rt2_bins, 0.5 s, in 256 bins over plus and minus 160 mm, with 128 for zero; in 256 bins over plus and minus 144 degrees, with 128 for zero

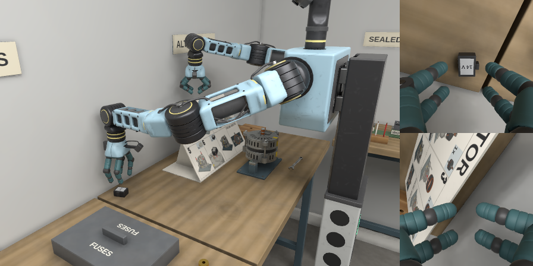R 542 -55 284, 9 -15 -98, 85 53 0, 19, tips 19 -18 109, 19 18 109, -19 17 109, -19 -18 109. L 564 390 77, 0 0 -100, -31 95 0, 46, tips 19 31 131, 19 -31 131, -19 -31 131, -19 30 131. Base. Camera -163 1016 565, 51 -79 -34, -84 -54 0

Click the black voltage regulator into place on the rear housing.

0 128 128 128 128 128 128 211 128 128 128 128 128 128 128 128 128 128 128 128 130 129 92 128 128 128 156 128 131 129 128 122 130 128 122 130 128 135 130 128 128 128
